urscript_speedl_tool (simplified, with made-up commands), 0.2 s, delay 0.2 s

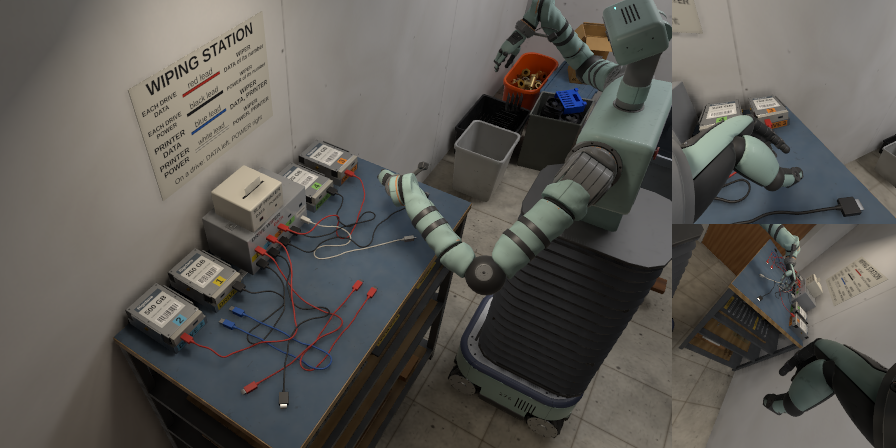R 535 899 1588, -9 98 15, -84 0 -54, 19, tips 12 17 104, 12 61 105, 6 36 62. L 172 1026 1174, 43 70 57, 80 -1 -59, 14, tips 12 -21 104, 12 -59 106, 5 -36 63. Base. Camera 1132, 0 71 70, 100 0 0

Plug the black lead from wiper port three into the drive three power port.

right: speedl(in_tool([-0.002, 0.000, 0.002, 0.00, 0.00, 0.00]), a=5)
right: rq_move(196)
right: set_thumb([0.000, 0.000, 0.000])
right: set_index([0.000, 0.000, 0.000])
right: set_middle([0.000, 0.000, 0.000])
left: speedl(in_tool([0.000, -0.002, 0.002, 0.00, -0.02, 0.00]), a=5)
left: rq_move(212)
left: set_thumb([0.000, 0.000, 0.000])
left: set_index([0.000, 0.000, 0.000])
left: set_middle([0.000, 0.000, 0.000])
set_base([-0.066, -0.141, 0.00])
